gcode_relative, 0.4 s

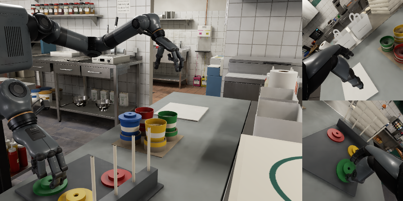R 498 -229 39, -1 0 -100, 97 -25 -1, 45, tips 17 15 124, 26 77 125, 6 76 125, -13 41 66. L 610 407 241, -1 -1 -100, -98 17 1, 92, tips 17 8 123, 29 -101 125, 6 -101 125, -13 -40 66. Camera 923 -662 392, -33 91 -26, 94 34 1

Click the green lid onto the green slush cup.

T1 G91 G1 X0.2 Y0.2 Z-8.7 A0.0 B0.0 C0.0 S31.8
T1 M100 (thumb) 0.0 1.4 0.1
T1 M100 (index) -1.5 -6.5 0.0
T1 M100 (middle) 0.0 -7.2 -0.1
